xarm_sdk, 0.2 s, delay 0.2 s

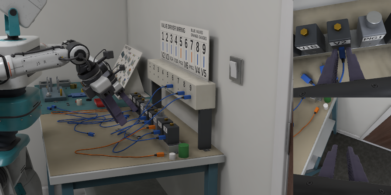R 512 -372 221, 44 25 -86, 49 -87 0, 23. L 515 334 63, 58 18 -79, 30 -95 0, 20. Base. Camera 635 -1699 626, -3 97 -24, 100 2 -2
right.set_servo_cartesian([512.2, -372.1, 220.6, 180.0, -30.2, 29.3])
right.set_gripper_position(152)
left.set_servo_cartesian([514.6, 333.9, 63.3, 180.0, -37.5, 17.3])
left.set_gripper_position(132)
base.move(0.0, 0.0, 0.0)

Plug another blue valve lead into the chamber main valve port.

right.set_servo_cartesian([512.0, -372.2, 220.6, 179.9, -30.2, 29.3])
left.set_servo_cartesian([508.9, 333.2, 70.8, 180.0, -37.5, 17.3])
left.set_gripper_position(185)
